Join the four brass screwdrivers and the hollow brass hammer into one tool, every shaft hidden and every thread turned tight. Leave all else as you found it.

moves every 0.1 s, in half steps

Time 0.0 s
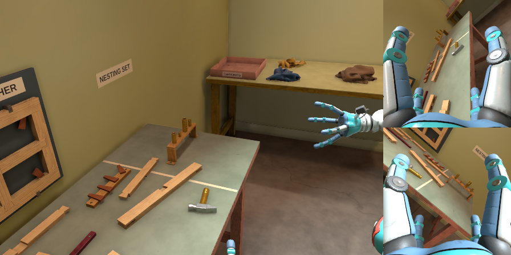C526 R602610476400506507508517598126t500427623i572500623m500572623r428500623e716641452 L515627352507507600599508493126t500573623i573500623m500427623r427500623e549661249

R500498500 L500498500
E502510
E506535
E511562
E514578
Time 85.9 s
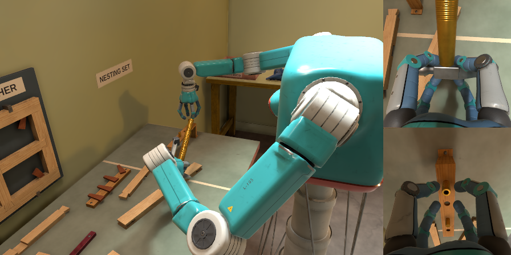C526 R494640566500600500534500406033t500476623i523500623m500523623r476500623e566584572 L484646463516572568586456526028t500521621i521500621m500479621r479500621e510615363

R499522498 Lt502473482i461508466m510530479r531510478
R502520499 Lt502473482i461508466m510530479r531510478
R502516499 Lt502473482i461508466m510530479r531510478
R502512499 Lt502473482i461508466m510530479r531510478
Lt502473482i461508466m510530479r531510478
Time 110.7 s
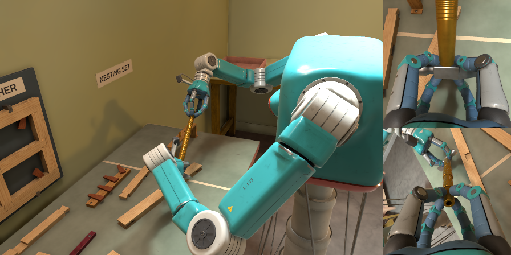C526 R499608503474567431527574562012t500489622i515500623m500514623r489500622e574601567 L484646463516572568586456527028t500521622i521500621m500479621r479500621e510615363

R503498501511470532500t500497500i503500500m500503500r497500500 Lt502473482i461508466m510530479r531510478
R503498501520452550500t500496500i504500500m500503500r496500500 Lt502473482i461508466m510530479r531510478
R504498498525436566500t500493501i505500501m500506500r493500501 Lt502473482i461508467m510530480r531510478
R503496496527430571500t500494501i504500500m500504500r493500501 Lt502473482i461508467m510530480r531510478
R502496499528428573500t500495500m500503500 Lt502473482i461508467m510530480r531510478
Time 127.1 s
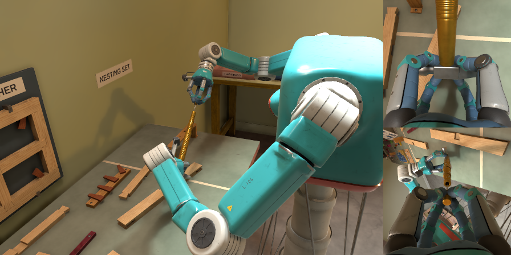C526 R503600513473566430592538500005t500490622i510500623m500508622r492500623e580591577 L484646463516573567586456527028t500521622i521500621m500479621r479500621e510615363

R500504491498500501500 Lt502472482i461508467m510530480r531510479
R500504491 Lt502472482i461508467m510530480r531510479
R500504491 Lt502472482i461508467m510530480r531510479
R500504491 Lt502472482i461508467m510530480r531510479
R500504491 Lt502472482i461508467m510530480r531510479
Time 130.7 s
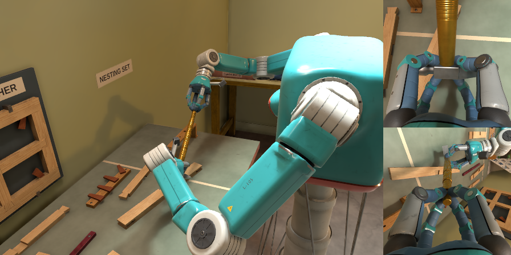C526 R501605508473566430408461499005t500490622i510500622m500509622r492500623e578590576 L484646463516572567586457527028t500521622i521500621m500479621r479500621e510615363

R503500496474560437500 Lt502472482i461508467m510530480r531510479
R503500496475560434500 Lt502472482i461508467m510530480r531510479
R503498496475560434500 Lt502472482i461508467m510530480r531510479
R501498497476560436500 Lt502472482i461508467m510530480r531510479
R501498497476560436500 Lt502472482i461508467m510530480r531510479
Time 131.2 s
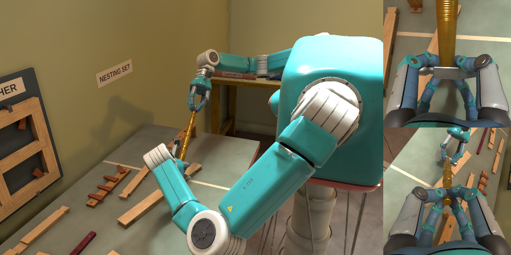C526 R501605508473566430419524553005t500490622i510500622m500509622r492500623e578588577 L484646463516572567586456527028t500521622i521500621m500479621r479500621e510615363

R502498499475562434500 Lt502472482i461508467m510530480r531510479
R503498496475562434500 Lt502472482i461508467m510530480r531510479
R503498496474560437500 Lt502472482i461508467m510530480r531510479
R503498496474560437500 Lt502472482i461508467m510530480r531510479
R501498497475560434500 Lt502472482i461508467m510530480r531510479
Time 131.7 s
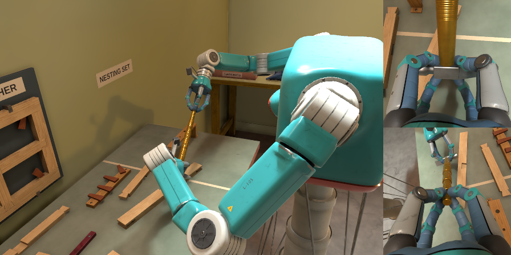C526 R501605508473565429488570570005t500490622i510500622m500509622r492500623e578586578 L484646463516572567586456527028t500521622i521500621m500479621r479500621e510615363

R501498497475560434500 Lt502472482i461508467m510530480r531510479
R502498499476562436500 Lt502472482i461508467m510530480r531510479
R504498498478554444500 Lt502472482i461508467m510530480r531510479
R503498496487530468500 Lt502472482i461508467m510530480r531510479
Lt502472482i461508467m510530480r531510479
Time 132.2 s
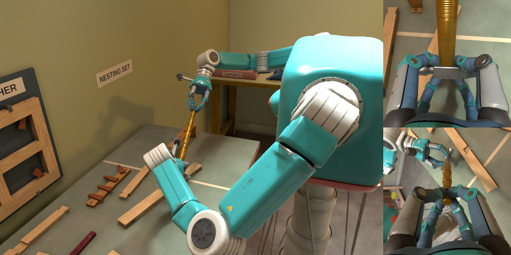C526 R501605508473565429554571545005t500490622i510500622m500509622r492500623e578584579 L484646463516572567586456527028t500521622i521500621m500479621r479500621e510615363

R501498497 Lt502472482i461508467m510530480r531510479
R502498499500500500500 Lt502472482i461508467m510530480r531510479
R502498499501500502500t500513492i479499486m500482488r521499486 Lt502472482i461508467m510530480r531510479
R501498497503496505500t500503499i495500498m500495498r505500498 Lt502472482i461508467m510530480r531510479
R503498496505490511500t500499500i501500500m500501500r499500500 Lt502472482i461508467m510530480r531510479
R503498496509478523500t500498500i502500500m500502500r498500500 Lt502472482i461508467m510530480r531510479
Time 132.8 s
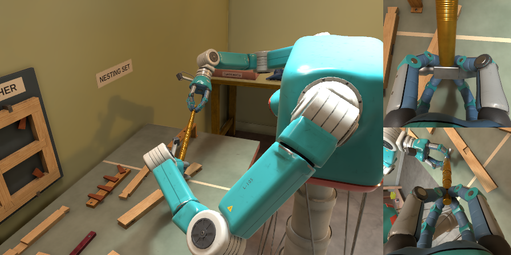C526 R501605508472566430550572548008t500488623i512500623m500510623r490500623e578584579 L484646463516572567586456527028t500521622i521500621m500479621r479500621e510615363

R502498499514464538500t500497499i503500499m500503499r497500499 Lt502472482i461508467m510530480r531510479
R502498499520448555500t500495500i505500500m500507500r493500500 Lt502472482i461508467m510530480r531510479
R502496499526438568500t500493500i507500500m500508500r492500500 Lt502472482i461508467m510530480r531510479
R503496501528434573500t500496501i505500501 Lt502472482i461508467m510530480r531510479
R503496501528432573500 Lt502472482i461508467m510530480r531510479
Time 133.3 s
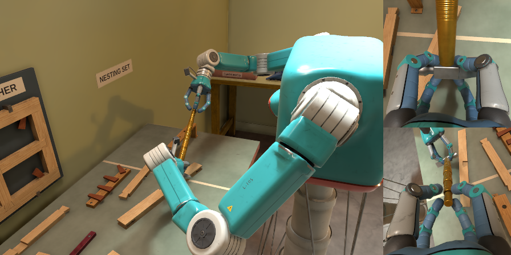C526 R501605508473565429481568571023t500481622i518500623m500517623r483500623e578587578 L484646463516572567586456527028t500521622i521500621m500479621r479500621e510615363

R503496501528432573500 Lt502472481i461508466m510530480r531510478
R503496501528432573500 Lt502472481i461508466m510530480r531510478
R504496500528432573500 Lt502472482i461508467m510530480r531510479
R503496501528434573500 Lt502472482i461508467m510530480r531510479
R503498501528432573500 Lt502472482i461508467m510530480r531510479
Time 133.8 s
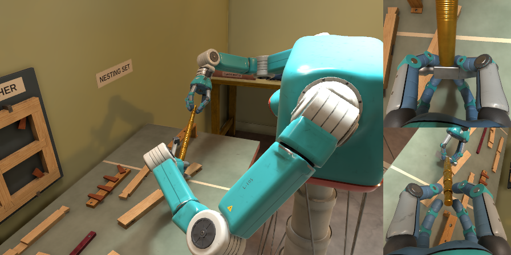C526 R501605508472565430412511545024t500481623i519500623m500519623r481500623e579590577 L484646463516572567586456527028t500521622i521500621m500479621r479500621e510615363

R502496499527432571500 Lt502472481i461508466m510530480r531510478
R502496499528432573500 Lt502472481i461508466m510530480r531510478
R502498499528432573500 Lt502472482i461508467m510530480r531510479
R504498498528432573500 Lt502472482i461508467m510530480r531510479
R502496499528432573500 Lt502472481i461508466m510530480r531510478
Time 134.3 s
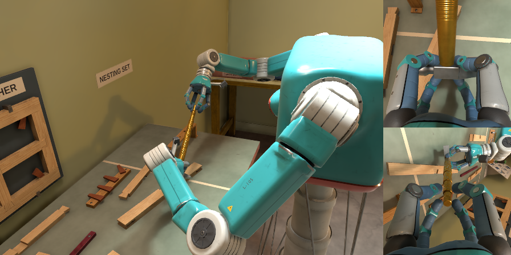C526 R501605508473565430419445480024t500481623i519500623m500519623r481500623e579592576 L484646463516572567586456527028t500521622i521500621m500479621r479500621e510615363

R502496499528432573500 Lt502472481i461508466m510530480r531510478
R502496499528432573500 Lt502472481i461508466m510530480r531510478
R504496498528432573500 Lt502472482i461508467m510530480r531510479
R504498498528432573500 Lt502472482i461508467m510530480r531510479
R502498499528432573500 Lt502472481i461508466m510530480r531510478
